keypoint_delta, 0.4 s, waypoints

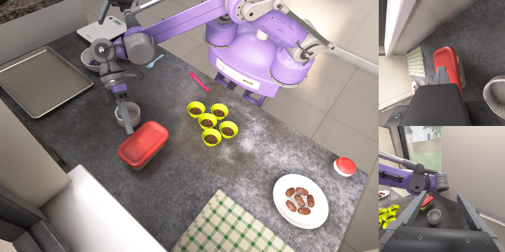R -209 427 706, -8 12 -99, -99 6 9, 80. L -145 607 411, 30 69 -66, -50 70 50, 0. Camera 1480, 5 81 58, 100 -7 0

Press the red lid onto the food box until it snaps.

R500500500 L543493467480534545483542540
